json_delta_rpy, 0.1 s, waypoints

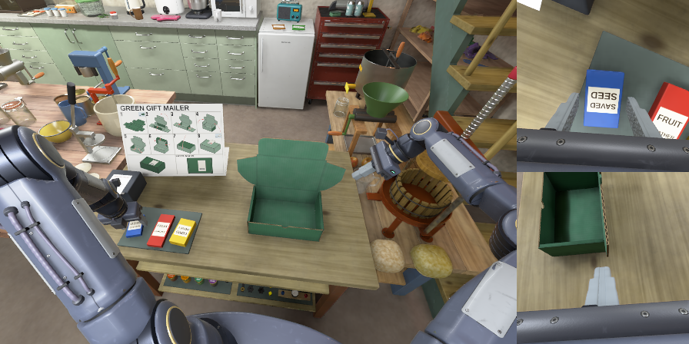R 612 -199 188, -4 59 -81, 100 7 0, 0. L 373 526 34, 16 6 -98, 36 -93 0, 63. Base. Head 11 47. Camera 52 17 741, 67 14 -73, 20 -98 0

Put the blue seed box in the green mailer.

{"right": {"position": {"x": -0.1, "y": -0.3, "z": 0.0}, "rotation": {"roll": -0.1, "pitch": 0.5, "yaw": -0.8}}, "left": {"position": {"x": -0.1, "y": 0.1, "z": -8.8}, "rotation": {"roll": 0.0, "pitch": 0.1, "yaw": 0.0}}, "base": {"forward": 0.1, "left": -0.2, "turn_left": 0.0}, "head": {"pan": -0.5, "tilt": 0.0}}
